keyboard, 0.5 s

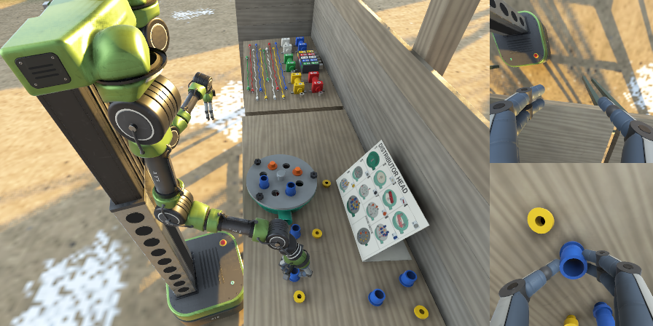R 115 1009 398, 1 100 0, -88 1 48, 30, tips 0 -22 143, 12 24 146, -12 25 146. L -248 850 1217, 0 100 0, -5 0 100, 79, tips 0 49 145, 12 -47 147, -12 -48 147. Base. Camera 1888, -5 72 69, 100 7 0

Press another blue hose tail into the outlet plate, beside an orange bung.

R> a1 r33 w6 x15 index 0 -1 0 middle 0 -1 -1
